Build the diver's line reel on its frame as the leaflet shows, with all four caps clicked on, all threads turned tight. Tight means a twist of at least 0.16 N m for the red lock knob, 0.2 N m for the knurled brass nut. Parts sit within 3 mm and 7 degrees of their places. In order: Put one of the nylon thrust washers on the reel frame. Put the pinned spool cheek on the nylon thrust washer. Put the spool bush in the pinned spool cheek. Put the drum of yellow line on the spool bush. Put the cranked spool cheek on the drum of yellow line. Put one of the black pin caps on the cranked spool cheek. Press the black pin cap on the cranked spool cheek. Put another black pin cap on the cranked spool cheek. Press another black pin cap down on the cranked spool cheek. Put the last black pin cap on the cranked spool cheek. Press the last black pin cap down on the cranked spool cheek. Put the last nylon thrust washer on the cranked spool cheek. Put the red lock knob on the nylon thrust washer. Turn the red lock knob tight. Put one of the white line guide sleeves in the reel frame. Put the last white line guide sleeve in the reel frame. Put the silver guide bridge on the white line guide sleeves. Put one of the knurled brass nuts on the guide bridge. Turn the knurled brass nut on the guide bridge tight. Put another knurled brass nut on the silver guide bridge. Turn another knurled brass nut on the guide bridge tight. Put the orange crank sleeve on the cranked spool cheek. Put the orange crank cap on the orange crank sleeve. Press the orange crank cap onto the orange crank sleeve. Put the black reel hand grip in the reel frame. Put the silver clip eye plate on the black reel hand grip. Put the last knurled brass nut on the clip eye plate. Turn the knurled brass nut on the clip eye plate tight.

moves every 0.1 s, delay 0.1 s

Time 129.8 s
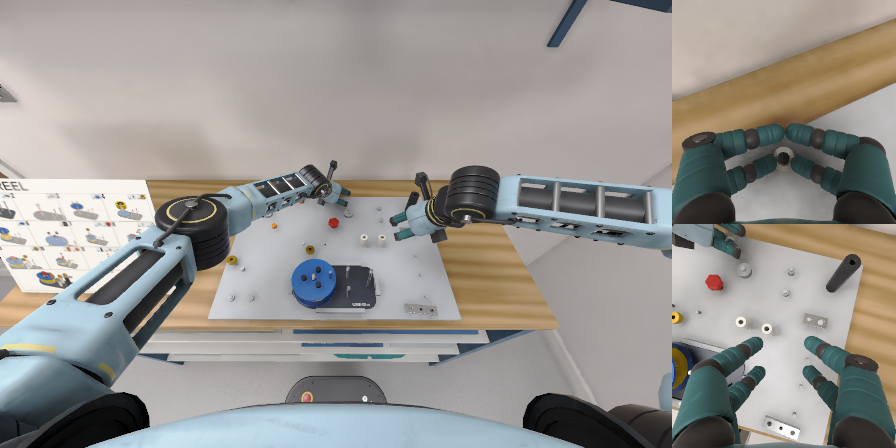C551 R542609333488590541597501526042t519471631i519529631m481529631r481471631e613544272 L497638393526578557591500458000t519509607i519493605m481486609r481514609e442569301 E500552

L499476499
L499482498
hold
hold
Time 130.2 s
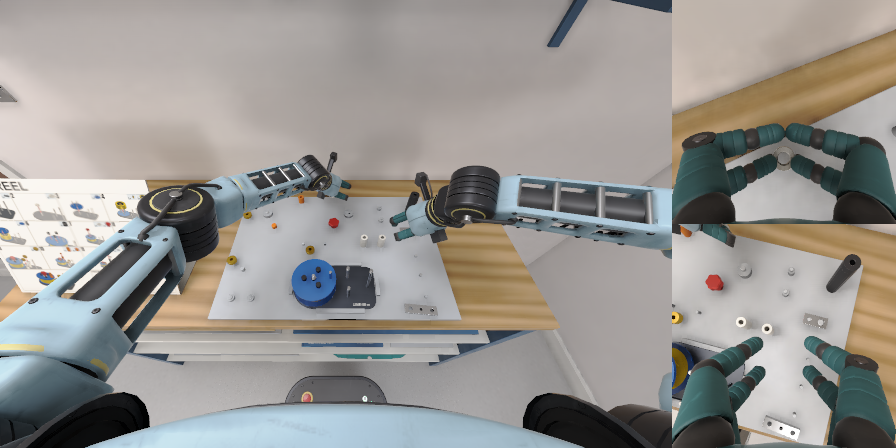C551 R542609333488590541597501526042t519471631i519529631m481529631r481471631e613544272 L497632393526578557591500457000t519509607i519493605m481486609r481514609e439566302 E500552

hold
L498497487500505500500
L497494472500511500500
L495490452500519500500
